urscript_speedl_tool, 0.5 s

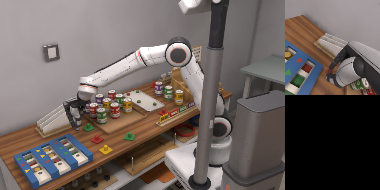R -339 732 1159, 0 100 1, -68 -1 73, 6, tips 22 46 177, 22 86 179, 9 62 99, -14 58 88, -31 57 80. Base. Camera 820, 0 44 90, 100 0 0

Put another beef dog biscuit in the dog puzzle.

speedl(in_tool([0.132, -0.018, 0.036, -0.05, 0.01, 0.03]), a=5)
rq_move(255)
set_thumb([0.000, 0.000, 0.000])
set_index([0.000, 0.000, 0.000])
set_middle([0.000, 0.000, 0.000])
set_ring([0.000, 0.000, 0.000])
set_little([0.000, 0.000, 0.000])
set_base([0.000, 0.000, 0.000])
